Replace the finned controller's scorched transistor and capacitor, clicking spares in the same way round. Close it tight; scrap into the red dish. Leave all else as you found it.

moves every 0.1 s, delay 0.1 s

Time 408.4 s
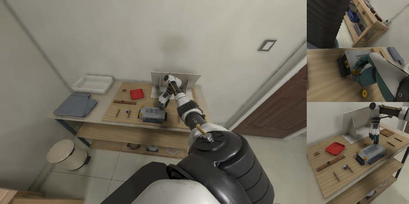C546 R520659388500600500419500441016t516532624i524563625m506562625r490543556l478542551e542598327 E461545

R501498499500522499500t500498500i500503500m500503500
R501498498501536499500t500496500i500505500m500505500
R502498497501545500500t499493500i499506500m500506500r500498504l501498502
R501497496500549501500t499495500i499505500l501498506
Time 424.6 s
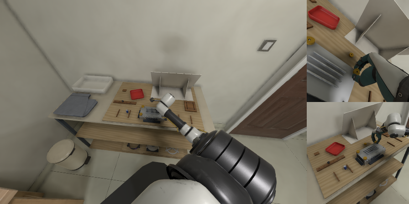C546 R520659388501600499491501600015t518533624i524563625m507563625r490540559l479540554e568616296 E461545

R500497500500451501500t498524491i498489497m499489496l500501498
R500497500500455501500t498523492i499490497r500501498l500501498
R501498500500458501500t499522492
R501498501500460500500t499520493i499491497m500490496r499501499
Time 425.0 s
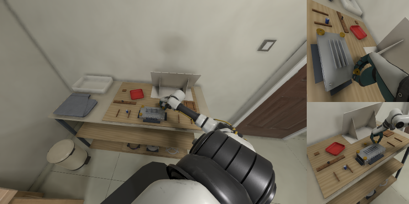C546 R520659387501600500432501573015t515533624i524562625m506564625r490542556l478542551e579603303 E461545

R500498501500461500500t499518494i498493498r499502499
R500498501499460500500t499517494m500491496
R500498501499458501500t499517494i499493498r500501500
R500498501499455501500t499516494
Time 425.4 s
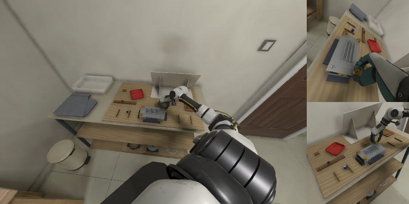C546 R520659388501600500406501534016t515533624i523563625m506564625r490543555l478542551e575601309 E461545

R500498501500452500500t499518493i499492497m500490496
R499498501500452500500t500520493i498491497m500489495
R499498500499454500500t500522491i498489496m500487494
R498498499499463500500t501525490i498487496m499485494
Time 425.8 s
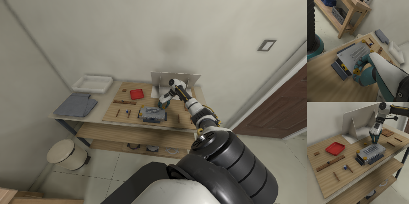C546 R521659388500600501407500464015t515533624i524563625m506565625r490543556l478542551e550601324 E461545

R498497498499479500500t501526489m499485494
Rt501527488i498487495m499484493
Rt501527489i498488496m500485494
Rt501526490m500486494
